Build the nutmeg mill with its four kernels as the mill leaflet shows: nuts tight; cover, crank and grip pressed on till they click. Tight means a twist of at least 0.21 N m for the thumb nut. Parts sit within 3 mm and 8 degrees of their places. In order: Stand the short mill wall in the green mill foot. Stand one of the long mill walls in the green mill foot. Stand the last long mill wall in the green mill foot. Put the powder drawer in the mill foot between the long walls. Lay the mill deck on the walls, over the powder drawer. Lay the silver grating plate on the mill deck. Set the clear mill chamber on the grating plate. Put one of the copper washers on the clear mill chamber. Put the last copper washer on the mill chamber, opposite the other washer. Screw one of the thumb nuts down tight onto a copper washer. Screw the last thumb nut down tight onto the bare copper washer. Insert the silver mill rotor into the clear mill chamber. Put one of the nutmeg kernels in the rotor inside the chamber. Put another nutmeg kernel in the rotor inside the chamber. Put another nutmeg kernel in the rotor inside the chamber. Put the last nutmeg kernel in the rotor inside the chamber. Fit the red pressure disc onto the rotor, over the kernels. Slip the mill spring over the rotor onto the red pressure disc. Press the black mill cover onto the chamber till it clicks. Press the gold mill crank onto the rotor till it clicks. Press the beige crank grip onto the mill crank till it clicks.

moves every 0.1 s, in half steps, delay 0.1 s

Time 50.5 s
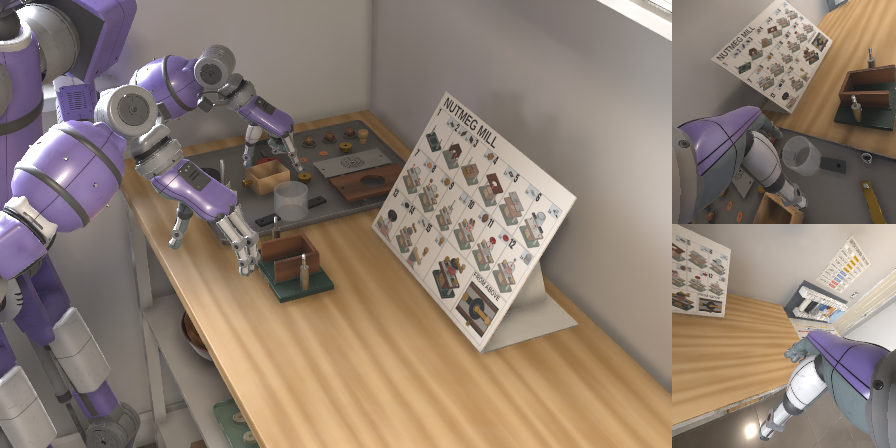C533 R461706552500600500593500464096t515488623i521606624m504606625r487607622e388688512 L472758706503600503401502510063t515507624i515401626m506457574r490460566e378738712

L488512571497434503500e497524455
L486514569496436501500
L487512565498440500500
L489510556499452502500
L493510541499466502500
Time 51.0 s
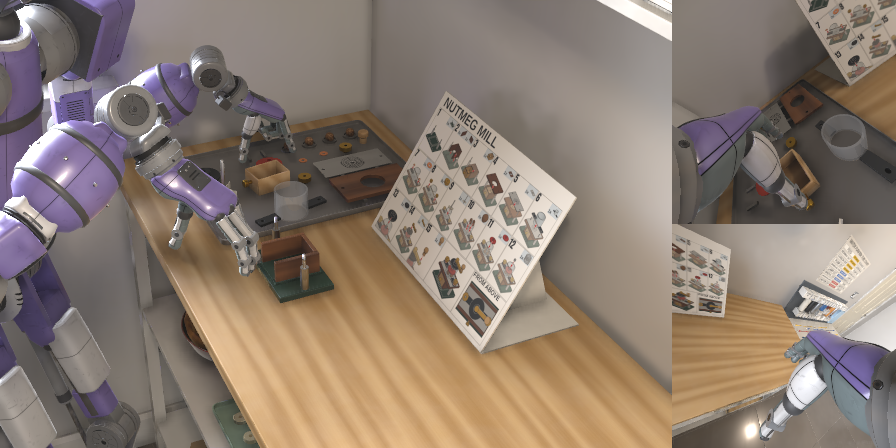C533 R461706552500600500593500464096t515488623i521606624m504606625r487607622e388688512 L468760724500600500411501455063t515507624i515401626m506457574r490460566e379743702

L498506525500478500500
L500502508
hold
hold
hold
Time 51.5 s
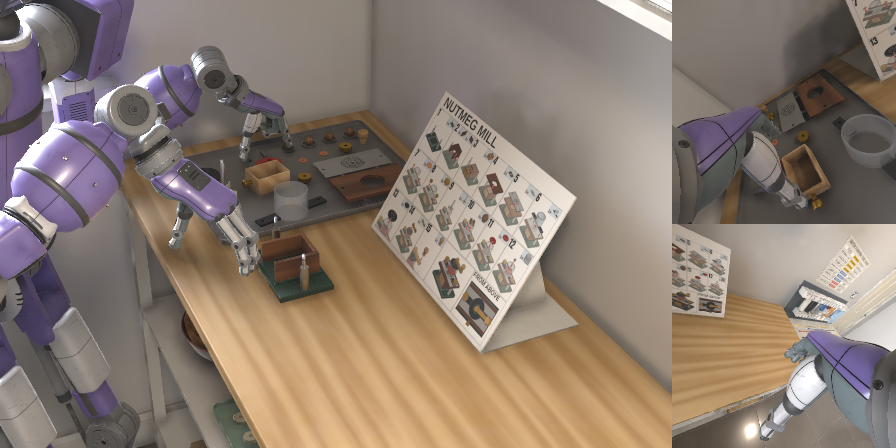C533 R461706552500600500593500464096t515488623i521606624m504606625r487607622e388688512 L468761727500600500415501447063t515507624i515401626m506457574r490460566e380744701

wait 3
L500522500499500502500
L500542498e484498502
L500542498e479494507
L500532500t500496500e482494509
L500526500t500491500i500505499e488496501
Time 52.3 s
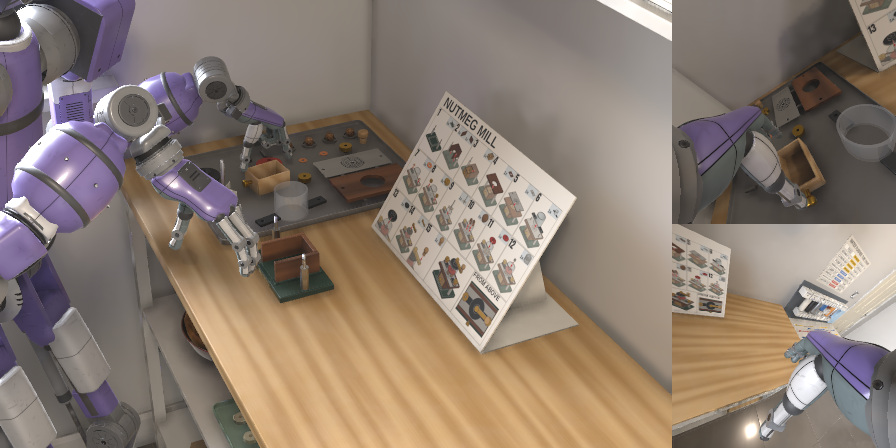C533 R461706552500600500593500464096t515488623i521606624m504606625r487607622e388688512 L468769727499600500415499447063t515507624i515401626m506457574r490460566e377743702

L500524500t500488500i500509500
L500514500t500490500i500509499
Lt500495500i500503500
Lt500496500i500502500
Lt500490500i500509501m500500498r500500498
Lt500483500i501517501m500500497r500500497
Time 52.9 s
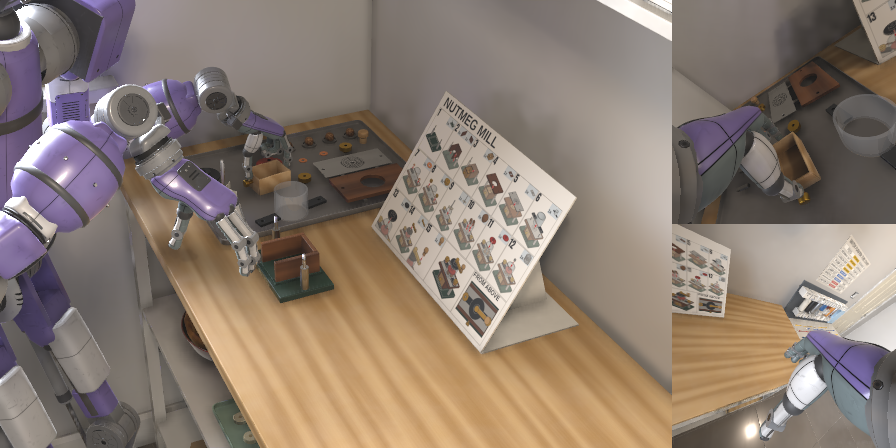C533 R461706552500600500593500464096t515488623i521606624m504606625r487607622e388688512 L468773727499600500415499447048t515496624i515408625m506457574r490460566e376743701

Lt500483500i501518501m500500497r500500497
Lt501481499i501519500m500500497r500500497
Lm500500497r500500497
Lm500500497r500500497
Lm500500497r500500497
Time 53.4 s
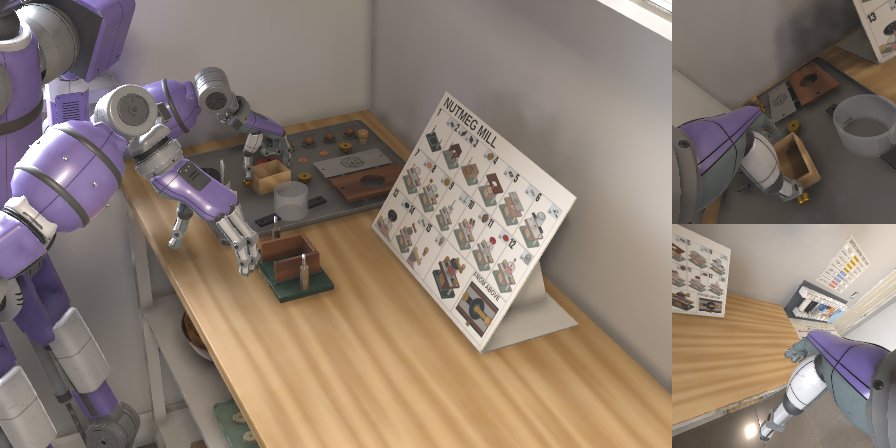C533 R461706552500600500593500464096t515488623i521606624m504606625r487607622e388688512 L468773727499600500415499447046t515494624i515410626m506457569r490460560e376743701

hold
Lm500500497r500499497
L500498500
L500488500m500500497
L500474500m500499498r500499499
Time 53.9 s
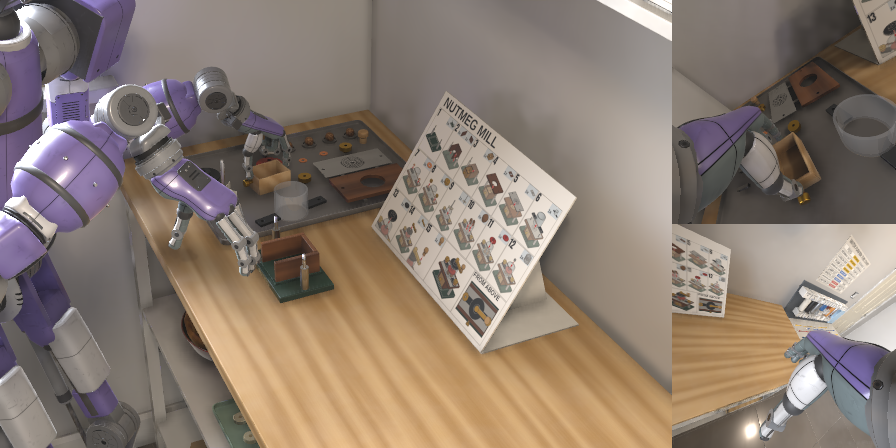C533 R461706552500600500593500464096t515488623i521606624m504606625r487607622e388688512 L467772727499600500415499447046t515494624i515410626m506457565r490459557e376743701

L500464500
L500462500
L500474500
hold
hold
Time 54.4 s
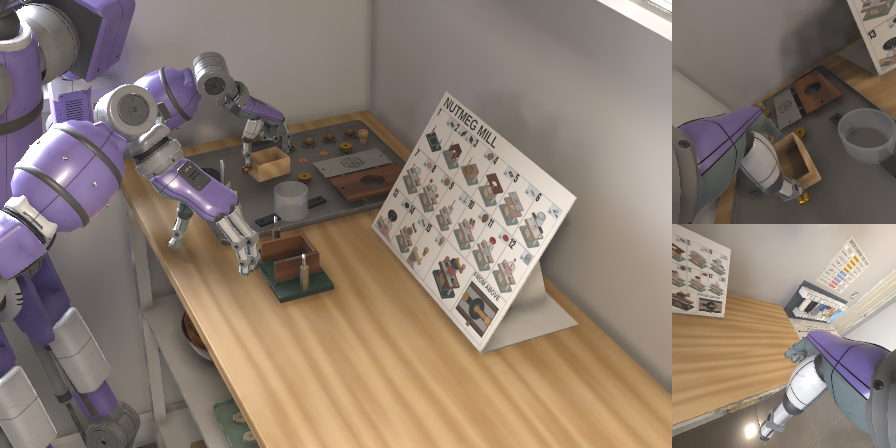C533 R461706552500600500593500464096t515488623i521606624m504606625r487607622e388688512 L467765727499600500415499447046t515494624i515410626m506456563r490458556e377742704

hold
L504474491
L510452475
L525454440500502500500
L535470409500506500500
L541474391500506500500
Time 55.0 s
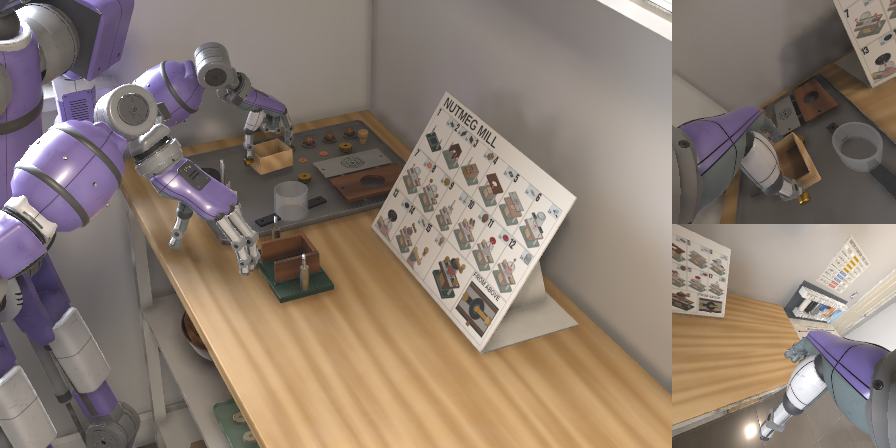C533 R461706552500600500593500464096t515488623i521606624m504606625r487607622e388688512 L471757718500600500415500448046t515494624i515410626m506456563r490458556e385743703

L542476387500506500500
L541478389500506500500
L539478390500506500500
L534478385500506500500
L526480380500506500500
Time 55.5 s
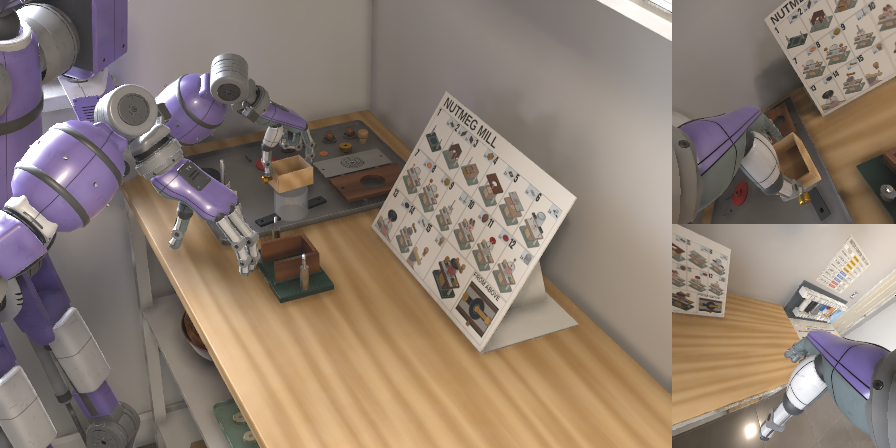C533 R461706552500600500593500464096t515488623i521606624m504606625r487607622e388688512 L481751691500600500412500452046t515494624i515410626m506456563r490458556e400746696

L510482380500506500500
L491486381498506500500e535504442
L465496389498506500500e509508451
L441504401500506500500e477512448
L421512414500506500500e444516446
